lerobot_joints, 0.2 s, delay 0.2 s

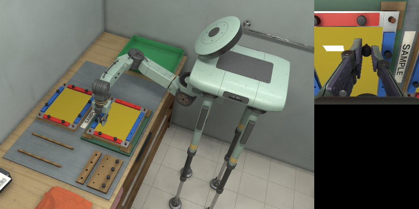R joints 11 105 -77 99 107 -99 2, 599 325 121, 0 1 -100, 100 -1 0, 15. Torso joints 572. Base. Camera 57 1330 1457, 17 -67 -72, -94 -34 10
{"j1.pos": 10.7, "j2.pos": 105.5, "j3.pos": -77.2, "j4.pos": 98.5, "j5.pos": 107.2, "j6.pos": -99.5, "j7.pos": 1.6, "grip.pos": 13, "t1.pos": 572.1, "forward.pos": 0.0, "left.pos": 0.0, "turn_left.pos": 0.0}

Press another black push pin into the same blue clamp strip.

{"j1.pos": 26.1, "j2.pos": 103.2, "j3.pos": -74.1, "j4.pos": 104.7, "j5.pos": 107.1, "j6.pos": -101.6, "j7.pos": -7.3, "grip.pos": 0, "t1.pos": 572.1, "forward.pos": 0.0, "left.pos": 0.0, "turn_left.pos": 0.0}
